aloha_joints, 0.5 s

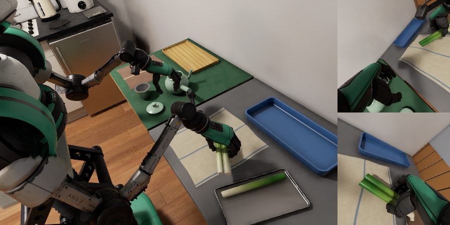R joints 18 13 -18 104 -12 -90 47, 515 -212 65, 0 -1 -100, 85 -52 0, 38, tips 16 21 124, 21 74 125, 4 74 125, -12 74 122, -28 71 109. L joints 25 24 -27 118 22 -86 18, 480 98 144, 3 -1 -100, -94 33 -3, 45, tips 15 -17 125, 21 -77 125, 4 -77 125, -12 -77 122, -28 -79 109. Torso joints 304. Base. Camera 234 -616 692, 23 71 -66, 88 -44 -17
[0.428, 0.415, -0.469, 2.067, 0.392, -1.493, 0.315, 0.46, 0.015, -0.017, 0.125, 0.021, -0.077, 0.125, 0.004, -0.077, 0.125, -0.012, -0.077, 0.122, -0.028, -0.079, 0.109, 0.316, 0.229, -0.317, 1.823, -0.203, -1.569, 0.829, 0.39, 0.016, 0.021, 0.124, 0.021, 0.074, 0.125, 0.004, 0.074, 0.125, -0.012, 0.074, 0.122, -0.028, 0.071, 0.109, 0.304, 0.000, 0.000, 0.000]

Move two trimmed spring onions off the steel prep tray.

[0.428, 0.415, -0.469, 2.067, 0.391, -1.493, 0.315, 0.47, 0.015, -0.017, 0.125, 0.021, -0.076, 0.126, 0.004, -0.077, 0.125, -0.012, -0.078, 0.122, -0.028, -0.079, 0.109, 0.318, 0.259, -0.381, 1.852, -0.024, -1.449, 0.598, 0.24, 0.016, 0.034, 0.122, 0.021, 0.066, 0.124, 0.004, 0.072, 0.124, -0.012, 0.073, 0.121, -0.028, 0.071, 0.109, 0.305, 0.000, 0.000, 0.000]
